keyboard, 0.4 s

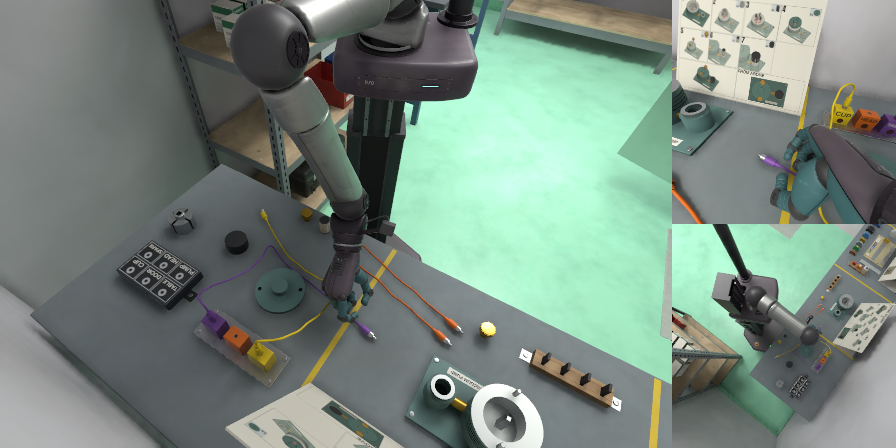R 57 717 355, 40 87 -29, -59 0 -81, 10, tips 17 29 106, 18 65 108, 7 43 74, -10 41 66, -21 39 59. Base. Camera 752, 0 77 64, 100 0 0

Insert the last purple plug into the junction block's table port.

> d1 f1 s3
